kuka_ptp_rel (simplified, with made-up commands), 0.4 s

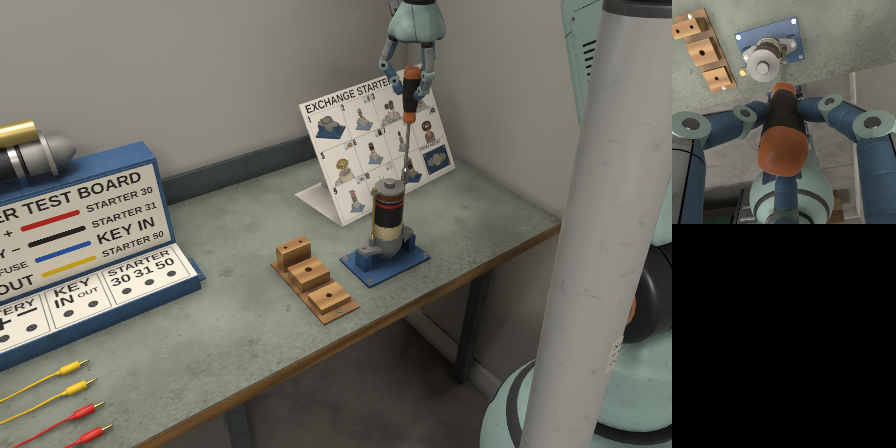R joints 14 18 84 1 73 121, 497 -118 386, 0 0 -100, -70 -71 0, 27, tips 0 -22 146, 21 8 146, -16 12 146. Torso joints 305. Base. Camera -173 501 744, 67 -45 -59, -56 -83 -1

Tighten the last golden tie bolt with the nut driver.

PTP_REL {A1 0.03, A2 -0.05, A3 0.02, A4 0.06, A5 0.00, A6 -23.85}
GRIP(35.3)
SET_thumb({thumb_x 0.0, thumb_y -9.1, thumb_z 1.5})
SET_index({index_x 9.6, index_y 2.2, index_z 2.2})
SET_middle({middle_x -7.2, middle_y 5.6, middle_z 2.1})
